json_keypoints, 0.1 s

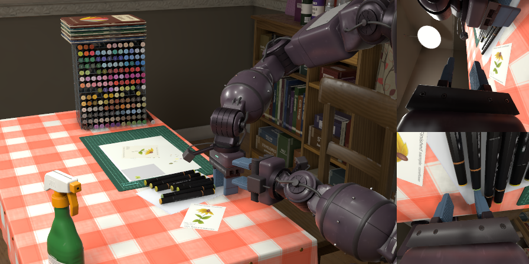R 415 -410 21, 0 0 -100, -2 -100 0, 45. L 462 -257 131, 31 -95 -7, 3 8 -100, 34. Camera 1038 695 622, -41 -85 -34, -90 44 1
{"right": {"points": [415.0, -410.5, 141.2, 415.4, -377.6, 21.4, 414.3, -442.3, 21.1]}, "left": {"points": [424.6, -143.2, 139.9, 462.9, -254.6, 104.4, 461.5, -259.1, 158.5]}}

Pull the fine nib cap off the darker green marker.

{"right": {"points": [437.9, -411.2, 141.2, 438.4, -378.2, 21.4, 437.3, -442.9, 21.1]}, "left": {"points": [424.8, -143.2, 139.8, 463.0, -254.6, 104.3, 461.6, -259.1, 158.4]}}
